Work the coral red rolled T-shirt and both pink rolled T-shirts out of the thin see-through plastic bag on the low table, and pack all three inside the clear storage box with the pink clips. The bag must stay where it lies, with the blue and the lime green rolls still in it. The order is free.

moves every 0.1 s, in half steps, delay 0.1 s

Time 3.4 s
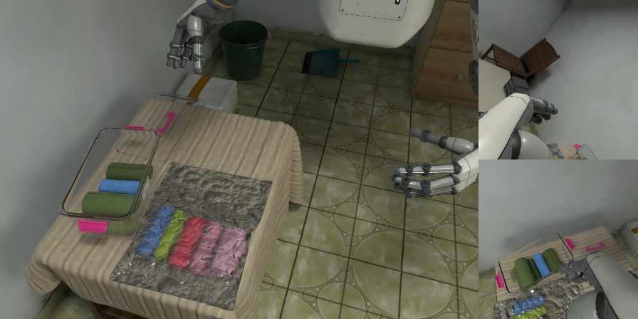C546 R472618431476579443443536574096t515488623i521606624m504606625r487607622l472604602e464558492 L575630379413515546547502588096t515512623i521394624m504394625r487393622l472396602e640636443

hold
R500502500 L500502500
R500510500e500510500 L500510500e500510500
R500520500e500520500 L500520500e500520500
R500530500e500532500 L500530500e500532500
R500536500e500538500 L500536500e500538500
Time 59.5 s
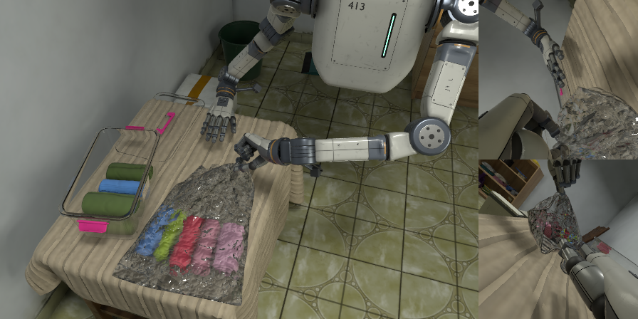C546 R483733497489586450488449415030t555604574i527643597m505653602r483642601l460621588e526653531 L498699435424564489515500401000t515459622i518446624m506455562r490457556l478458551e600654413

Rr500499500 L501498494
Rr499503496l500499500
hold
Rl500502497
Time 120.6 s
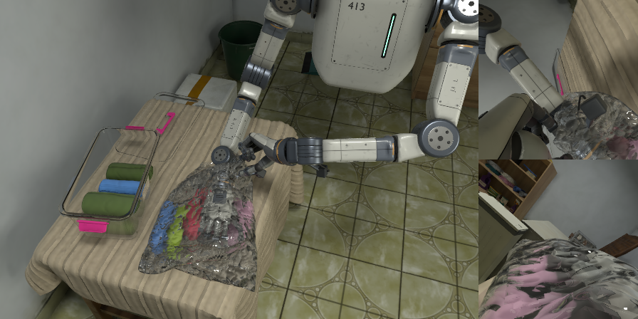C546 R487735401494589454493454412000t564595580i523580605m504584611r487578606l469569591e512669496 L501697433424564489515500401014t515473624i515433625m507457575r490460566l479461559e604654412

hold
Lt500504500i499496500
Li500496500
Li500497500
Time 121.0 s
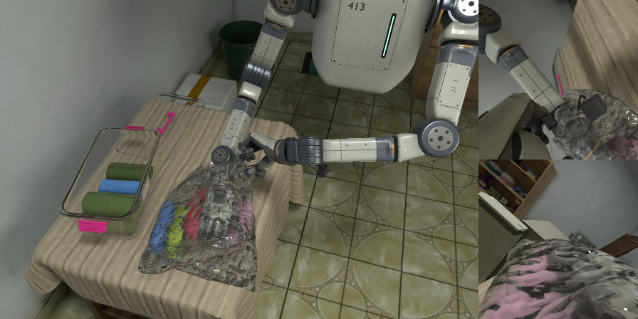C546 R487735401494589454493454412000t564595580i523580605m504584611r487578606l469569591e512669496 L501697433424564489515500401018t515476624i515430625m507457575r490460566l479461559e604654412

hold
Ri499500500 L502498498t500504500i500496500
Rl499499500 L508496497
L515492492t500507500i500494500
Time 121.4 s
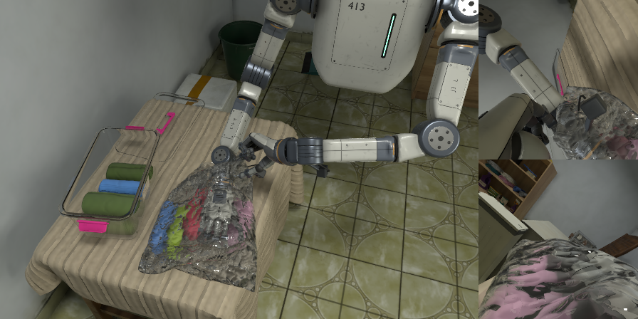C546 R487735401494589454493454412000t564595580i523580605m504584611r487578606l468569591e512669496 L501696433424564489515500401023t515480624i515426625m507457575r490460566l479461559e604654412

L530484486
L542478480t500505500i500496500
Ri501499500 L543478478500498500500
Rl501499500 L537486477504492497500i500498500
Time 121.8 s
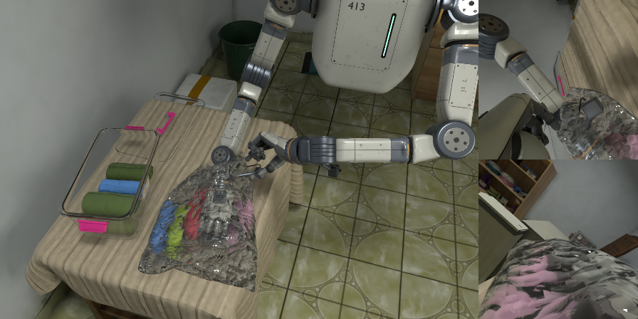C546 R487735401494589454493454412000t564595580i523580605m504584611r487578606l467568591e512669496 L509692429424564488516500401033t515486624i515420625m507457575r490460566l479461559e613652409

L527498478510484497500
L515510480514476496500t501501500i500499500
L505518479515470494500e517504504
L501520480515468494500t500501500i500499500
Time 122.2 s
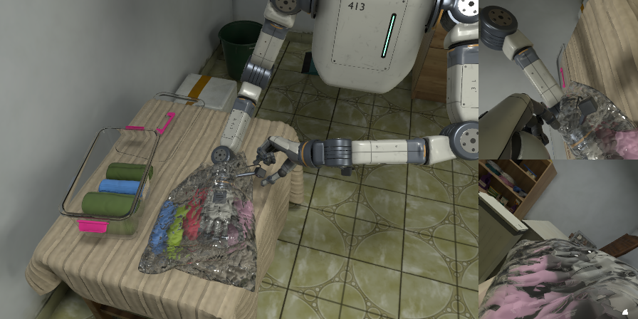C546 R487735401494589454493454412000t564595580i523580605m504584611r487578606l468568591e512669496 L513693425428567483529507404034t515487624i515419625m507457575r490460566l479461559e618653409

Rl500501500 L499520480515468494500
L501522480517468494500t500501500i500499500
L501522480517468494500
L501522480515468494500t500501500
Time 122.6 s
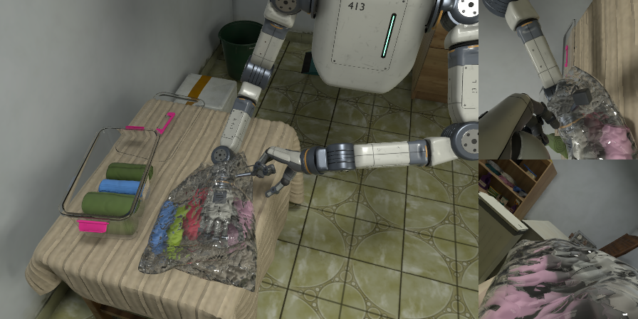C546 R487735401494589454493454412000t564595580i523580605m504584611r487578606l468569591e512669496 L514698420437573476551516416035t515488624i515418625m507457575r490460566l479461559e620654410

Rl500499500 L499522480515468494500
Ri499500500 L499522480517468494500t500501500i500499500
L501522480517468494500
L501522480515468494500t500501500
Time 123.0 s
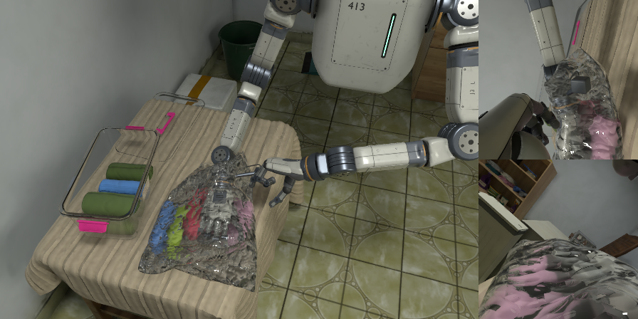C546 R487735401494589454493454412000t564595580i523580605m504584611r487578606l468569591e512669496 L514703415447580471570523433036t515489624i515418625m507457575r490460566l479461559e621658414

Rl500499499 L499520480515468494500
L499520480515468494500i500499500
Ri501499500 L501522480517466494500
L501522480517466494500t500501500
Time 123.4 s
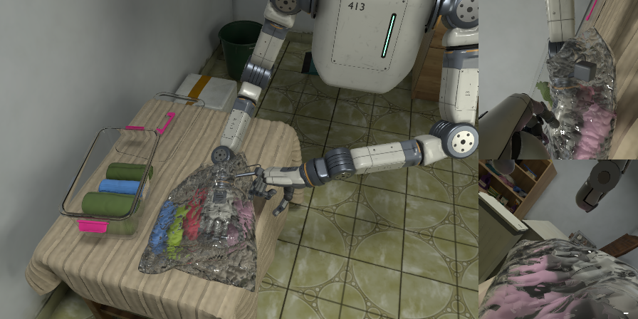C546 R487735401494589454493454412000t564595580i522581605m504584611r487578606l468568591e512669496 L514708411458585470585526454037t515489624i515417625m507457575r490460566l479461559e620663421

L501522478515468492500
L499522478515468494500
L499522480515468494500
Rl500501500 L501522480515468494500t500501500i500499500
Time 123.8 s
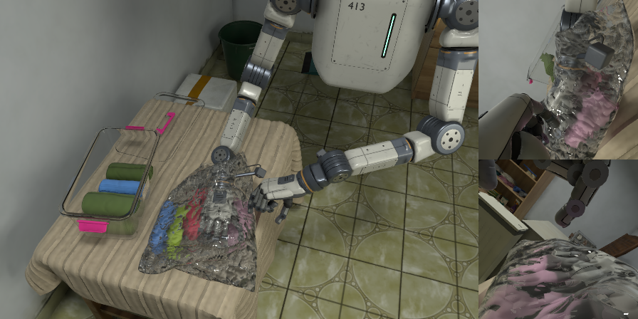C546 R487735401494589454493454412000t564595580i523580605m504584611r487578606l468568591e512669496 L515713406469591472595526480038t515490624i515417625m507457575r490460566l479461559e617667429

L501522478515468494500
L501522480517468494500i500499500
L499522478517468494500
Rl500499500 L501522478515468492500t500501500i500499500
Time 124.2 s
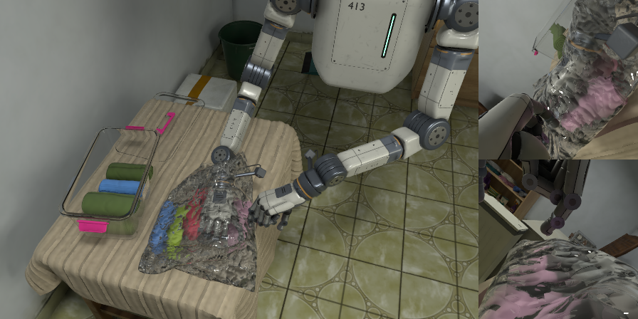C546 R487735401494589454493454412000t564595580i523580605m504584611r487578606l468569591e512669496 L515717401480595478597522507039t515491624i515416625m507457575r490460566l479461559e611669436

L501522478515468492500e471498512
L500518484513472494500e483494492
Ri499500499 L498508488e500490472
Le514488458
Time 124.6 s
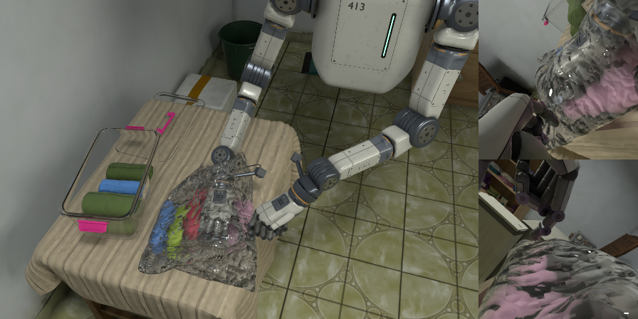C546 R487735401494589454493454412000t564595580i523580605m504584611r487578606l468569591e512669496 L515722397488598485594516529040t515491624i515415625m507457575r490460566l479461559e605669438

Rl500499501 L500498498e517486451
Ri500499500 Le515482449
Le511478450
Le508476453
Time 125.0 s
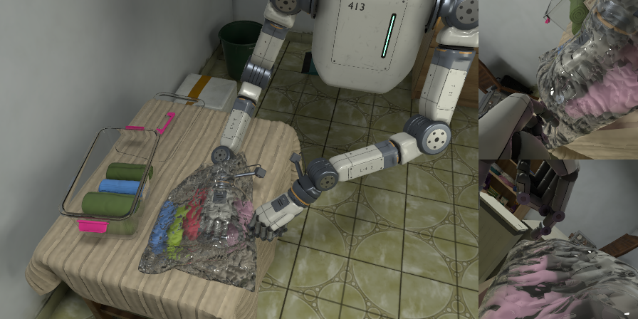C546 R487735401494589454493454412000t564595580i523581604m504584611r487578606l468568592e512669496 L515722397488598485594516529041t515491624i515415625m507457575r490460566l479461559e608666428

Rl500500499 L500500500e504474455
Le500472456
Ri501499501 L498500498502496502500e497470460
L501508490508486499500e487480476
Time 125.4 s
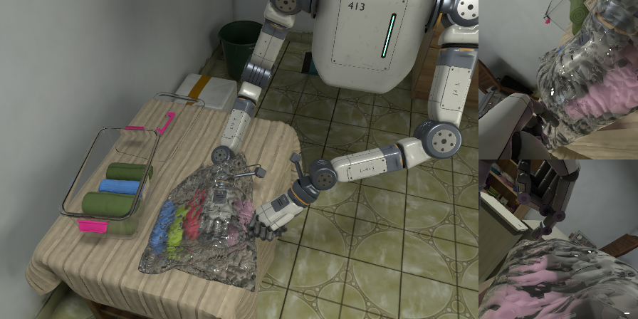C546 R487735401494589454493454412000t564595580i523580604m504584611r487578606l468569591e512669496 L516722397488598485594516529041t515491624i515415625m507457575r490460566l479461559e609660418

L501518480513474494500e477492497
L501522480515470494500
L500520482515472494500
L500514486512478496500
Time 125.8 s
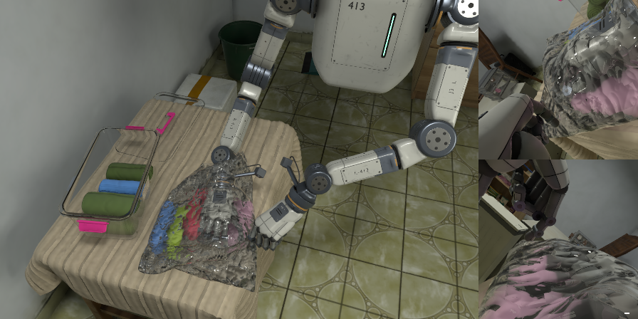C546 R487735401494589454493454412000t564595580i524580605m504584611r487578606l468569591e512669496 L516726394494600493588509547041t515491624i515415625m507457575r490460566l479461559e605658416

Ri499499499 L501508490508486497500
hold
L500502498500498500500
hold
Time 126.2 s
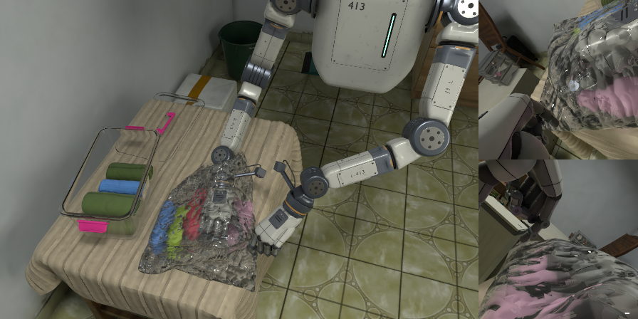C546 R487735401494589454493454412000t564595580i523580605m504584611r487578606l468569591e512669496 L516727392496600497583505555041t515491624i515415625m507457575r490460566l479461559e602658418

L500500500
Ri501500500 Li500499500
Lt515494501i501489499m499500505r500500501
Rl501500499 Lt543470494i503472494m498489531r500500517l500501504
Lt554445478i507458484m497446550r496473548l496493529
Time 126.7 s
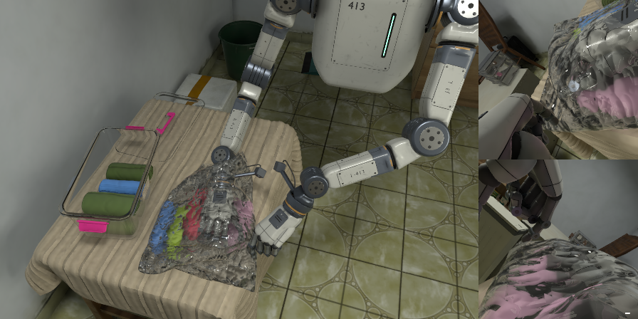C546 R487735401494589454493454412000t564595580i524580605m504584611r487578606l468569591e512669496 L516727392496600497583505555041t525488625i515408625m506457579r490460567l479461560e602658418

Ri499500500 Lt536429460i508460479m498403528r493421545l488458544
Rl500499500 Lt501433455i508472480m500404493r493403514l478425524
Lt485457470r497425483l482427496
Rt502499500 Lt482477485i503493492l494459483
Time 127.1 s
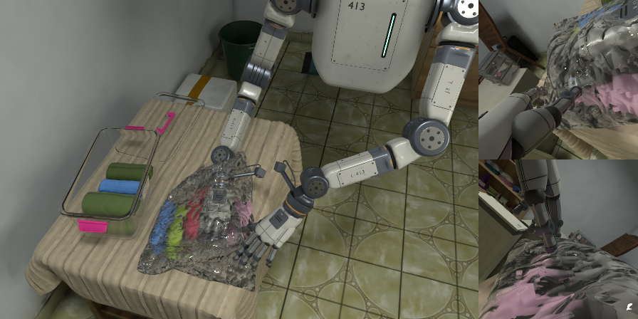C546 R486735401494589454492454412000t561597580i523581605m504584611r487578606l469569590e512669496 L517728392496600497583505555039t573413583i525361602m504355611r483375613l461405603e602658418

Rt505498500 Lt482489496r500489490l501488491
Rt502500500l499500501 Lt492496499m500497496l503495495
Lt498499500
Rt499500500i501499500 Ll500497497
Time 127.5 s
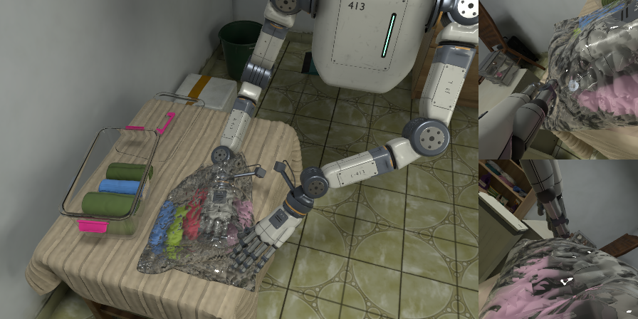C546 R487735401494589454493454412000t565595580i523581605m504584611r487578606l468569591e512669496 L516727392496600497583505555029t554395574i527357596m504347603r483355598l460379587e602658418

Lt502501500
Lm500498498
hold
Lm500498498
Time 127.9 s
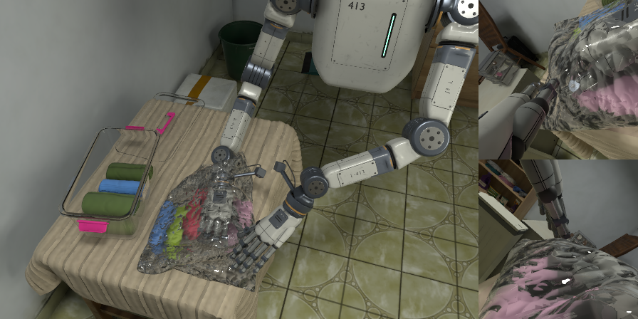C546 R487735401494589454493454412000t564595580i524581605m504584611r487578606l468569592e512669496 L516727392496600497583505555030t556396574i527357596m504346602r483355598l460377585e602658418

Rl501499499 Lt499500500
hold
Ri499499500
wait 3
L495496495500498500500
L490492489500494500500
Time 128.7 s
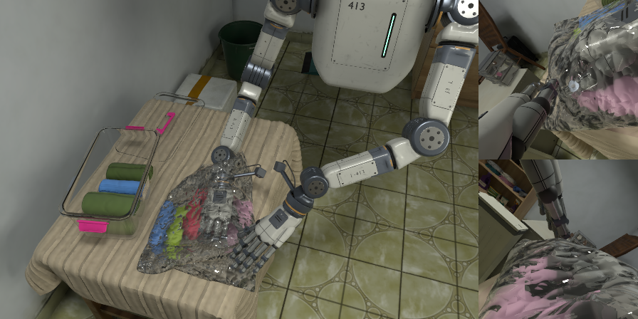C546 R487735401494589454493454412000t564595580i523580605m504584611r487578606l469568591e512669496 L516727392496600497583505555030t555396574i527357596m504346602r483355598l460377585e602658418

L485486482498490502500
Rl499500500 L481482476498488502500e479488493
Ri501500500 L478480473498486502500e474480485
L478480475498486502500e474478485
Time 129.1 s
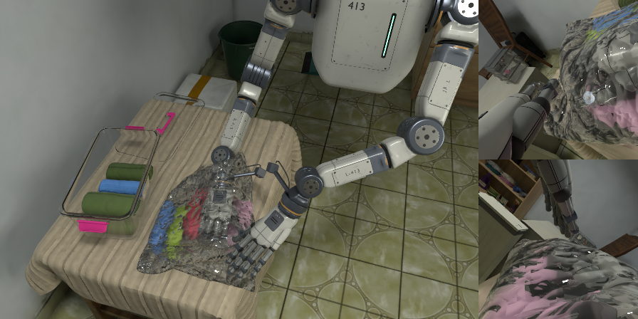C546 R487735401494589454493454412000t564595580i523580605m504584611r487578606l468568591e512669496 L513724387495600496579507561030t555396574i527357596m504346602r483355598l460377585e599656417

L485484480498490502500e481482491
L488490486498494502500e487486494
Rl501500500 L495496493
hold
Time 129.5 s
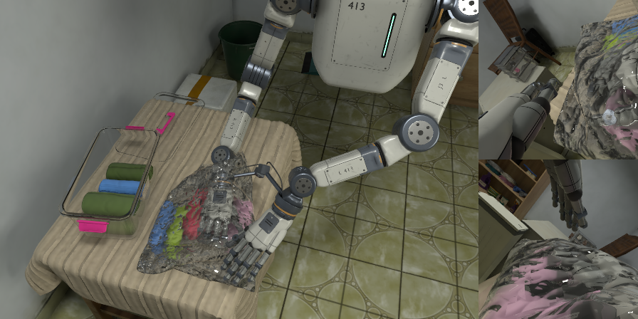C546 R487735401494589454493454412000t564595580i524581605m504584611r487578606l468568591e512669496 L509721383494600494574509567030t555396574i527357596m504346602r483355598l460377585e594652415

hold
Ri499499500
L500500500i500500501
Lt501502503i501504505m500506506r500502502
Ri500499499 Lt499509510i502511511m500555526r501523517l501508508
Lt493515516i502522518m501601503r504577518l507546520
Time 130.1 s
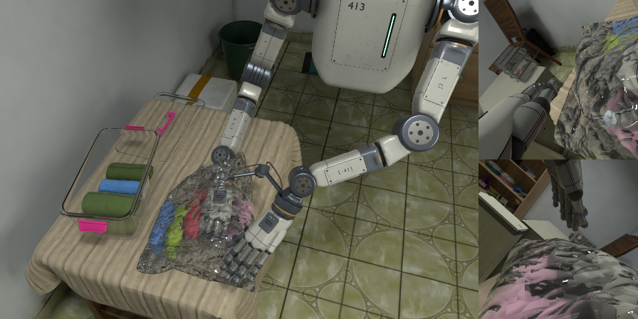C546 R487735401494589454493454412000t564595580i523580605m504584611r487578606l469569591e512669496 L509721383494600494574509567029t555397575i527357598m504348604r483355598l460377585e594652415

Rl500500501 Lt483520516i501525518m501599458r507602479l515580498
Lt481515510m500555440r506576443l516572462
Lt486511505m500513459r503528446l517535453
Lt493505501i500506503l505505471
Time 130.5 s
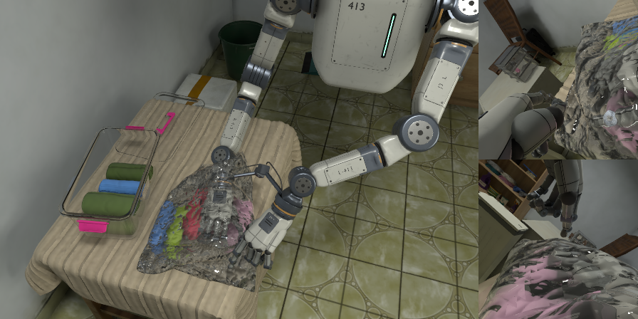C546 R487735401494589454493454412000t564595580i523580604m504584611r487578606l469569592e512669496 L509721383494600494574509567000t539416594i529384619m505460580r490461585l473458585e594652415

Rl500500499 Lm500499494l500500493
Ri500500501 L500502500t500501500r500500498l500500498
L500506500r500500498l500499498
L500514500t500501500l500500498
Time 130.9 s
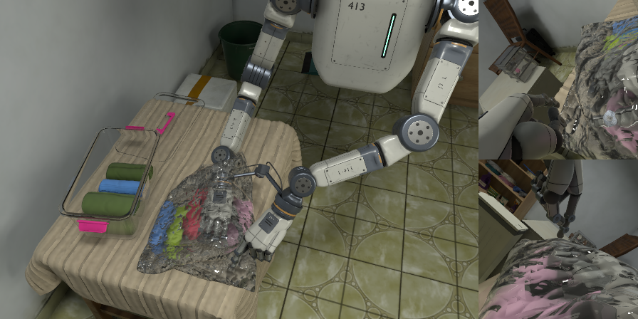C546 R487735401494589454493454412000t564595580i523580605m504584611r487578606l468569591e512669496 L509721383494600494574509567000t532421594i529390622m505460564r490463560l478463557e594652415

Ri501499500l499499500 L502524502500502500500l500499499
L503534504498504502500
L504540501498504502500
L504538501498504502500
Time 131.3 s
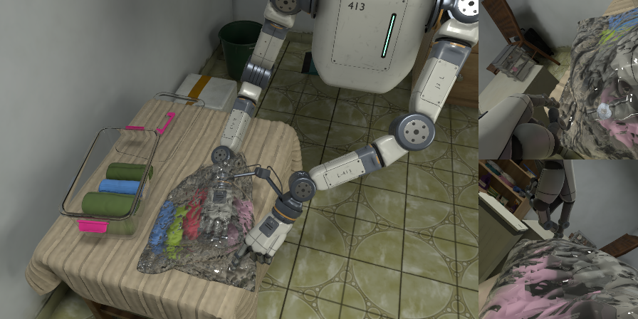C546 R487735401494589454493454412000t564595580i524581605m504584611r487578606l468569591e512669496 L510726384493600494575509566000t533422594i529390622m505460564r490462558l478462555e592653417

Rl501500500 L502528502
Ri499499499 L502518502
L500508500
hold
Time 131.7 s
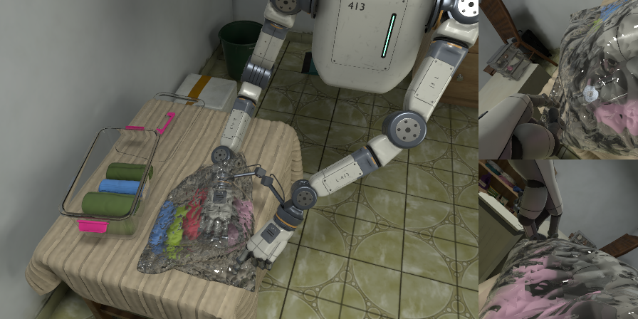C546 R487735401494589454493454412000t564595580i524580605m504584611r487578606l468569591e512669496 L510732384492599493576510564000t533422594i529390622m505460564r490462558l478462555e590654420

hold
hold
L500502500
L500506500
L500508502
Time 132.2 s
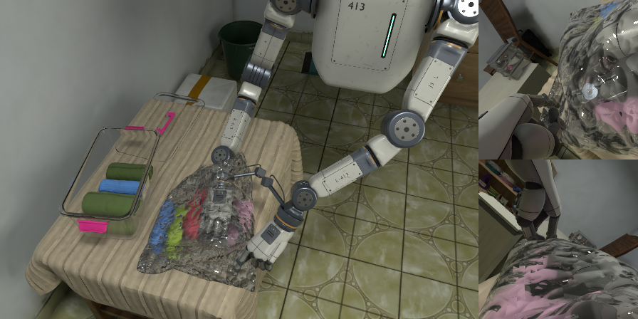C546 R487735401494589454493454412000t564595580i523580605m504584611r487578606l468569591e512669496 L510733384492599493576510564000t533422594i529390622m505460564r490462558l478462555e589654420

Rl500499499 L500508502
L500508500
L500508500
L500508500
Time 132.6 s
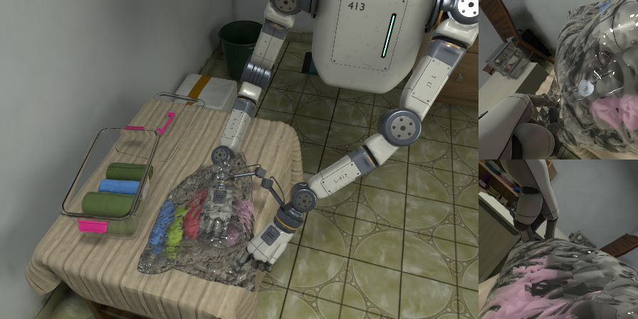C546 R487735401494589454493454412000t564595580i523580605m504584611r487578606l468568590e512669496 L510735384492599493576511564000t533422594i529390622m505460564r490462558l478462555e587654422

Ri501500500 L500508500
L500508500i500501500
Rl500500501
Ri500500501 Le495494495
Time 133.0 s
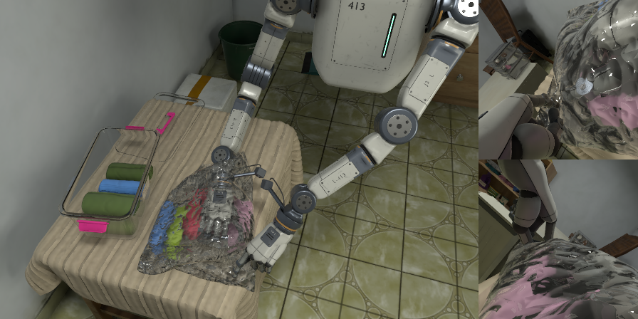C546 R487735401494589454493454412000t564595580i524581605m504584611r487578606l468568590e512669496 L510736384491599493576511564000t533422594i529390621m505460564r490462558l478462555e586654423

Rt501501499 L502506502
Li500501500
hold
hold
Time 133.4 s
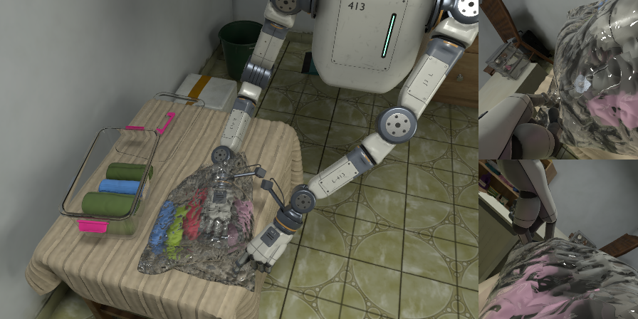C546 R487735401494589454493454412000t564596580i524581606m504584611r487578606l468568591e512669496 L510736384491599493576512564000t533422594i528390621m505460564r490462558l478462555e586653422

Ri499499499 Li501501500
hold
Rt501499500l500500499 L502506502
Ri500499500 L502506502i500501501
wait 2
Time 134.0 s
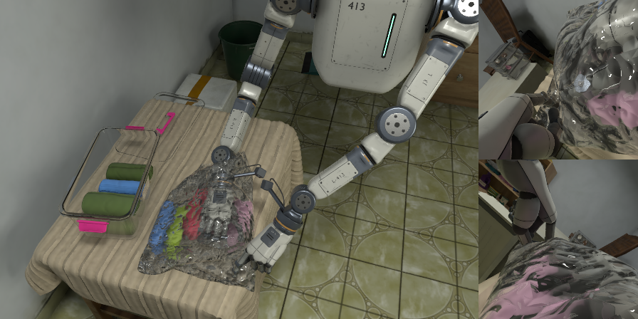C546 R487735401494589454493454412000t564596580i523580605m504584611r487578606l468569591e511669496 L510736384490599493576512564000t533422594i528390621m505460564r490462558l478462555e585653422

Li501501501
hold
Li501501501
hold
Rl500500501
hold
Rt501499499
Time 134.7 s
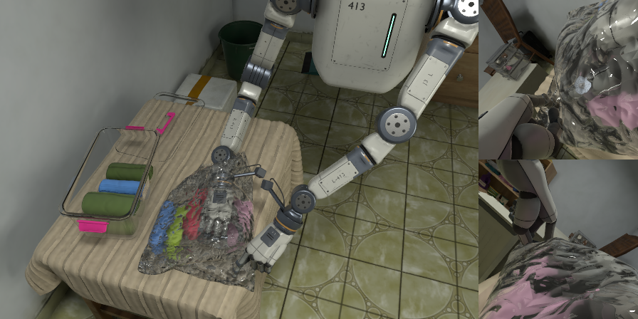C546 R487735401494589454493454412000t564596580i523580605m504584611r487578606l468569592e512669496 L510736384490599492576512564000t533422594i528391622m505460564r490462558l478462555e585653422

R501500504
R503500510i501499499
R504500516l500499499 Li501500500
R503500522t501500500
R504500526i500499500 L504506501
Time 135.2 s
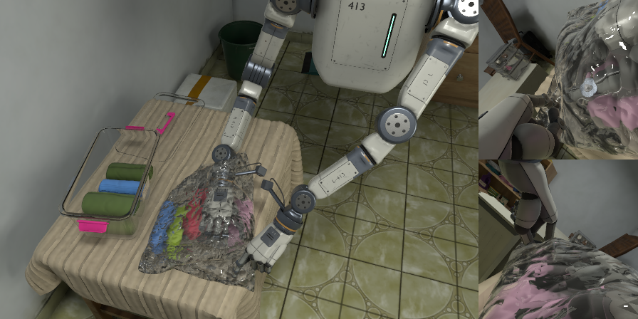C546 R487735403494589454493454412000t565595579i524580604m504584611r487578606l468569592e512669498 L510736384490599492576513564000t533422594i528391622m505460564r490462558l478462555e585653422

R504500530498500500500 Li502500499
R504500530
R506500527
R504500528500502500500
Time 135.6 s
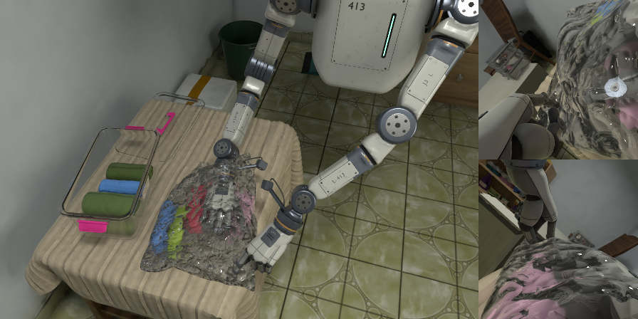C546 R488735409494588453493453412000t565595579i524580605m504584611r487578606l468569591e515668503 L510736384490599493576512564000t533422594i529390621m505460564r490462558l478462555e585653422

R504500528t500501500i499499500
R504500528 L502506502i500502501
R504502528
R504502526
